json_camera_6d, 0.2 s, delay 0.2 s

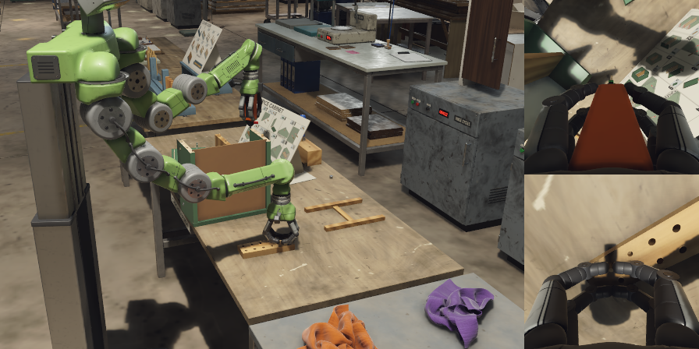R 63 224 1970, 1 92 39, -98 -6 17, 2, tips 18 -10 130, 18 9 130, -18 6 129, -18 -6 129. L -44 -233 2334, 0 92 39, 37 -36 86, 35, tips 20 24 145, 18 -27 146, -18 -24 145, -18 26 146. Base. Camera 988, 0 -92 -39
{"right": {"position": [0.063, 0.224, 1.970], "rotation": [-0.182, 0.385, -0.905, -0.983, -0.065, 0.170], "gripper": 0.002, "thumb": [0.018, -0.010, 0.130], "index": [0.018, 0.009, 0.130], "middle": [-0.018, 0.006, 0.129], "ring": [-0.018, -0.006, 0.129]}, "left": {"position": [-0.044, -0.233, 2.334], "rotation": [-0.930, -0.141, 0.339, 0.367, -0.359, 0.858], "gripper": 0.035, "thumb": [0.020, 0.024, 0.145], "index": [0.018, -0.027, 0.146], "middle": [-0.018, -0.024, 0.145], "ring": [-0.018, 0.026, 0.146]}, "base": [0.000, 0.000, 0.000]}

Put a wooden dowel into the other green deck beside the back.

{"right": {"position": [0.064, 0.212, 1.964], "rotation": [-0.182, 0.385, -0.905, -0.983, -0.065, 0.170], "gripper": 0.000, "thumb": [0.018, -0.001, 0.124], "index": [0.018, -0.006, 0.121], "middle": [-0.018, -0.006, 0.122], "ring": [-0.018, 0.006, 0.122]}, "left": {"position": [-0.045, -0.234, 2.333], "rotation": [-0.930, -0.140, 0.339, 0.367, -0.359, 0.858], "gripper": 0.020, "thumb": [0.019, -0.006, 0.131], "index": [0.016, 0.017, 0.123], "middle": [-0.020, 0.018, 0.122], "ring": [-0.020, -0.017, 0.124]}, "base": [0.000, 0.000, 0.000]}
